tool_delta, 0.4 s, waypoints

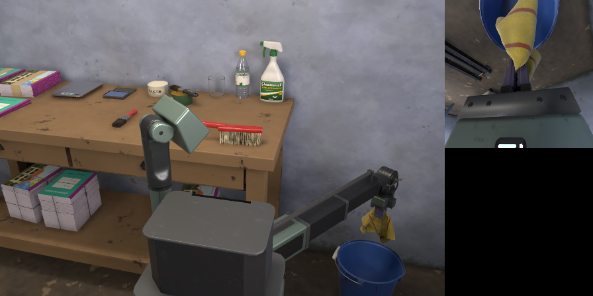R 634 1010 1369, 0 100 0, 71 0 71, 3. Base. Camera 1525, -1 45 89, 100 2 0

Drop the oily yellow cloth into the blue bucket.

R500500548500500500503
